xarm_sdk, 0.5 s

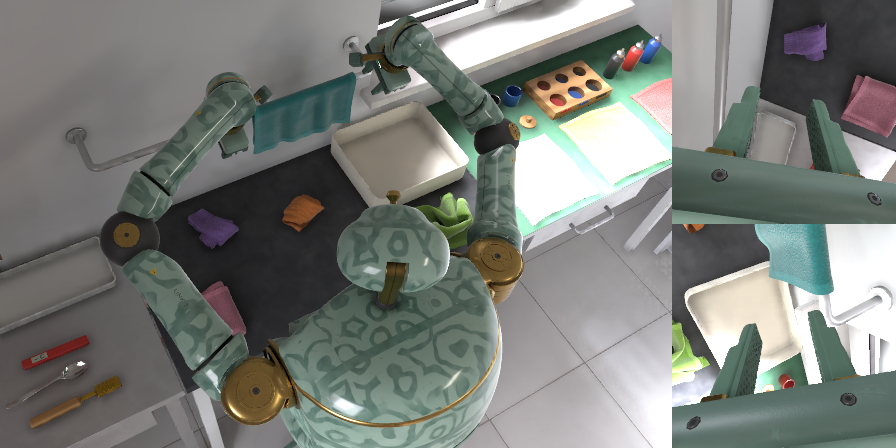R 567 -288 449, 47 0 -88, 88 -1 47, 39. L 549 79 444, 38 0 -93, -93 1 -38, 40. Base. Camera -289 355 1451, 46 -32 -83, -49 -87 6
right.set_servo_cartesian([566.7, -288.0, 448.7, 152.0, -0.2, 89.5])
right.set_gripper_position(305)
left.set_servo_cartesian([548.7, 78.5, 443.9, -158.0, 0.1, -90.7])
left.set_gripper_position(307)
base.move(0.0, 0.0, 0.0)

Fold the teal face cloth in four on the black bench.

right.set_servo_cartesian([566.6, -253.8, 448.5, 152.0, -0.3, 89.6])
left.set_servo_cartesian([548.9, 78.0, 443.8, -158.0, 0.1, -90.7])
base.move(0.0, -31.3, 0.0)
